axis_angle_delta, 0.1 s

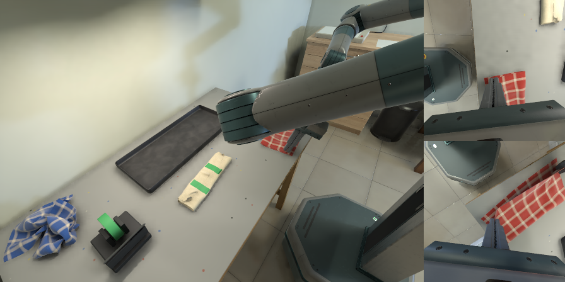R 424 -114 806, 17 14 -98, 61 76 21, 2. L 390 125 806, 24 0 -97, 96 12 24, 2. Base. Camera 252 743 1378, 48 -56 -67, -79 -62 -5

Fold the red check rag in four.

right position: -0.1 0.0 -0.2; rotation: -0.50 0.08 0.86 0.3; gripper: 0.0
left position: -0.1 0.0 -0.2; gripper: 0.0
base: 0.0 0.0 0.0
